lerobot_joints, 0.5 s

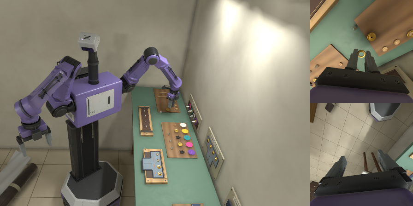R joints 165 -15 -54 102 51 -98 -26, 360 -466 335, 0 0 -100, 0 100 0, 94. L joints 154 10 -61 121 40 -47 -64, 254 558 95, 0 1 -100, -9 100 1, 24. Torso joints 737. Base. Camera 1165 -666 1099, -55 63 -55, 69 72 12
{"right_j1.pos": 164.9, "right_j2.pos": -14.8, "right_j3.pos": -53.9, "right_j4.pos": 101.6, "right_j5.pos": 51.1, "right_j6.pos": -98.1, "right_j7.pos": -25.7, "right_grip.pos": 100, "left_j1.pos": 153.8, "left_j2.pos": 9.7, "left_j3.pos": -61.0, "left_j4.pos": 121.1, "left_j5.pos": 40.3, "left_j6.pos": -47.3, "left_j7.pos": -63.9, "left_grip.pos": 26, "t1.pos": 737.0, "forward.pos": 0.0, "left.pos": 0.0, "turn_left.pos": 0.0}

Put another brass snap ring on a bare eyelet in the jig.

{"right_j1.pos": 164.8, "right_j2.pos": -14.8, "right_j3.pos": -53.9, "right_j4.pos": 101.7, "right_j5.pos": 51.1, "right_j6.pos": -98.0, "right_j7.pos": -25.7, "right_grip.pos": 100, "left_j1.pos": 147.7, "left_j2.pos": -5.9, "left_j3.pos": -43.0, "left_j4.pos": 121.3, "left_j5.pos": 51.6, "left_j6.pos": -51.0, "left_j7.pos": -35.3, "left_grip.pos": 0, "t1.pos": 737.7, "forward.pos": 0.0, "left.pos": 0.0, "turn_left.pos": 0.0}
